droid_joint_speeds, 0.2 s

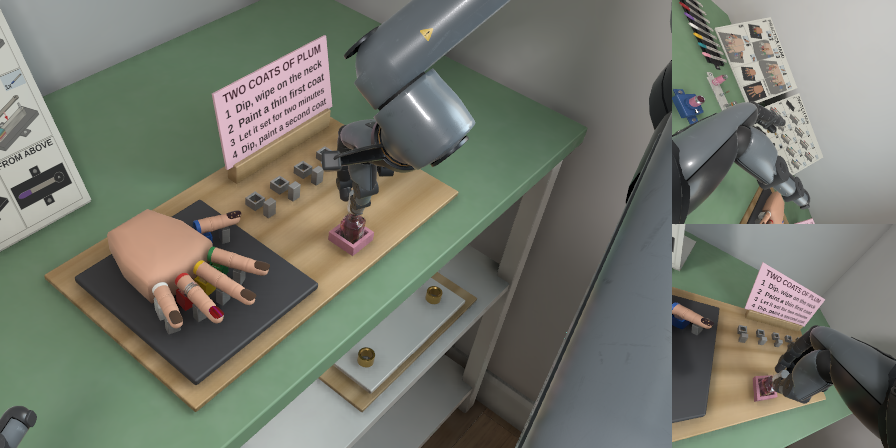R joints 103 93 -135 129 -142 63 -57, 413 -359 85, 4 -2 -100, 70 -71 4, 8, tips 17 34 124, 24 58 125, 6 59 125, -14 43 56. L joints -34 23 0 130 -88 22 -142, 441 168 267, 48 -86 15, -86 -43 28, 96, tips 17 13 122, 29 -106 123, 6 -107 125, -18 -107 121. Torso joints 683. Base. Camera 133 280 702, 31 -65 -69, -87 -49 8

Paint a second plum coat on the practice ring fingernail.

[0.00, 0.00, 0.00, 0.00, 0.00, 0.00, 0.00, 1.00, 0.000, 0.000, 0.000, 0.000, 0.000, 0.000, 0.000, 0.000, 0.000, 0.000, 0.000, 0.000, 0.00, 0.00, 0.00, 0.00, 0.00, 0.00, 0.00, 0.00, 0.000, 0.000, 0.000, 0.000, 0.000, 0.000, 0.000, 0.000, 0.000, 0.000, 0.000, 0.000, 0.000, 0.000, 0.000, 0.00]
